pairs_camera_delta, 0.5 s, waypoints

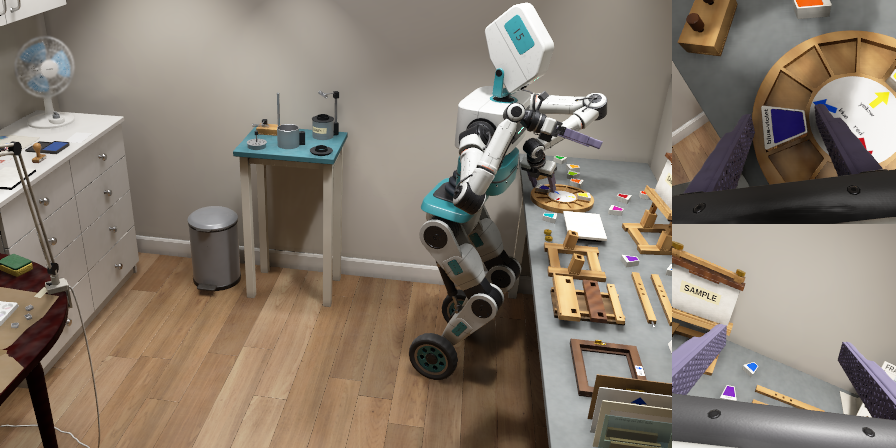R 801 -253 2234, 93 36 -5, -12 16 -98, 128. L 841 -153 2884, 38 51 77, 76 30 -57, 70. Base. Camera 1958, 1 -89 -45

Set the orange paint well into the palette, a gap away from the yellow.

R: position x=+0 y=+0 z=+0 | L: position x=+9 y=-138 z=-69 rotation rx=+0.2 ry=-22.4 rz=-11.4 | base forward=+0 left=+0 turn_left=+0.0
